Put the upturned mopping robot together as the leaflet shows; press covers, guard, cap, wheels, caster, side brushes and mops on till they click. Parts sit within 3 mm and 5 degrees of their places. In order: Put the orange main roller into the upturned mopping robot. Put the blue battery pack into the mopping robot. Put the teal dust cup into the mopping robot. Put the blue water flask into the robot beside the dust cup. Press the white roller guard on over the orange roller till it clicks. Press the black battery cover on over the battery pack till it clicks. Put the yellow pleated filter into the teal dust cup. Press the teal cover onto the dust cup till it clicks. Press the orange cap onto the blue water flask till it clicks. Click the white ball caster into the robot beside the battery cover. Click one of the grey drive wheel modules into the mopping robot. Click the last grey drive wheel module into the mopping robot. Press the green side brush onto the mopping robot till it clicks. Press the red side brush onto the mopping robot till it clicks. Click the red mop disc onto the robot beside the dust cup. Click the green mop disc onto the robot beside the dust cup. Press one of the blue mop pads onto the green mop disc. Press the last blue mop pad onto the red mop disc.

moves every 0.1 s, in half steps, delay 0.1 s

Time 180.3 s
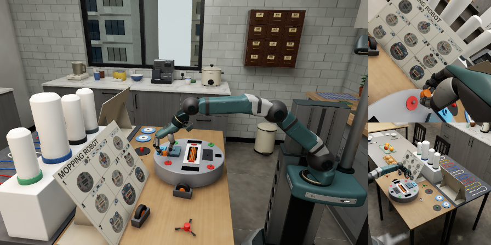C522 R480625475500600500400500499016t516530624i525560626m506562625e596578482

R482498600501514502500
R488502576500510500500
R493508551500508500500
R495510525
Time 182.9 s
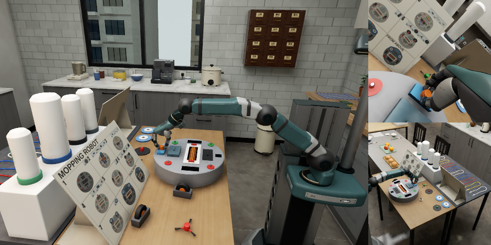C522 R474632501500600500401500513016t515530624i525559625m507562625e591585490

R500532500
R500534500
R500532500t503524492i497489496m499489495
R500522500
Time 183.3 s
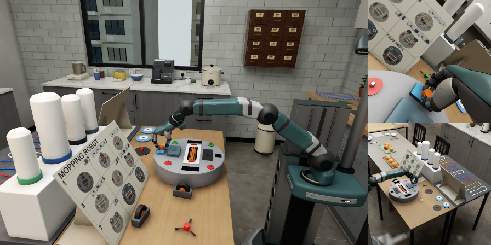C522 R474633501498600500401498513015t515530624i525558625m507562625e592584490

R500510500t502518495i498491498m500492497
R501502502t501506498i499497499m500497499
R501496502t500499500i500501500m501501500
Rt500497500i500503499m500503500
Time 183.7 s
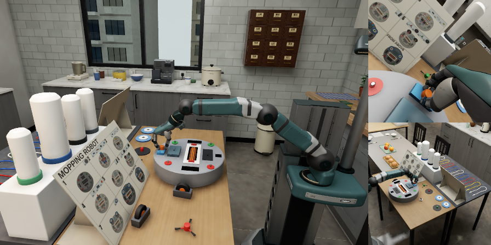C522 R474632501499600500401499513016t515529624i525559626m506562625e592584490

Rt500495500i500505500m500505500
R500498500t501493500i500511500m500508500
Rt501496500i499510500m500506500
Rt500499500i499506500
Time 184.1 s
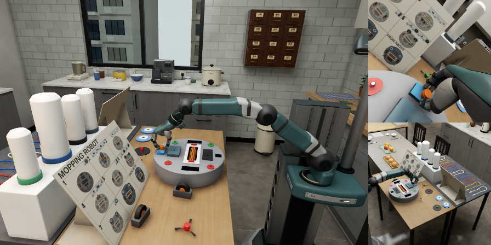C522 R474632501500600500401500513027t515524624i525565625m506567625e591585490

R500490500t500501500i499501500
R500472500
R500464500t500506500i500496500m500496500
R500476500t500505500i500496500
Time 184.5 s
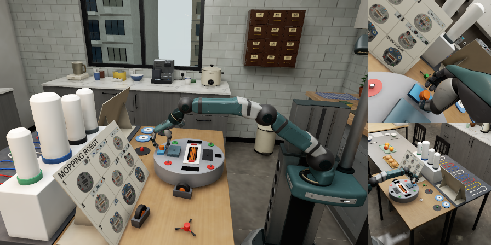C522 R474629501500600500401500513033t515523624i524571625m507571625e591585490

Ri500496500m500496500
Rt500504500i500496500m500496500
Ri500496500m500496500
Rt500504500i500496500m500495500
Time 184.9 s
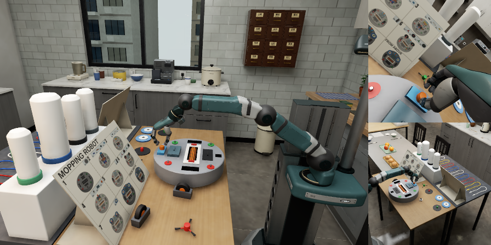C522 R474627501500600500401500513023t515528624i524566625m506566625e591586490

Rt500503500i500496500m500495500
Rt500504500i500496500m500495500
Rt500504500i500495500m500495500
Rt500504500i500495500m500495500
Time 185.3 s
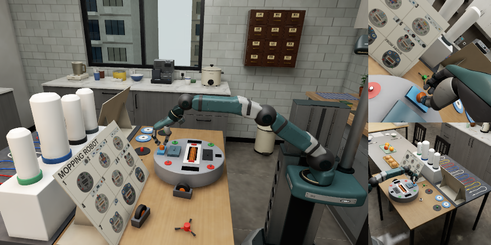C522 R474627501500600500401500513013t515532624i524561625m506560625e591585490

R500504500t500504500i500495500m500495500
R500510500t500504500i500495500m500495500
R500518500t500504500i500495500m500495500
R500524500t500504500i500495500
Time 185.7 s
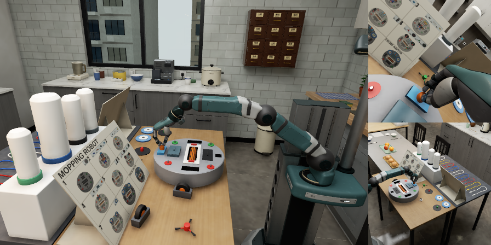C522 R474627501500600500401500513002t516537624i524555626m506554625e591585490

R502530499t500501500i500499500m499500500
R500536500t500507498i499497499m500498499
R498538501t500508497i499496498m500496499
Rt501508497
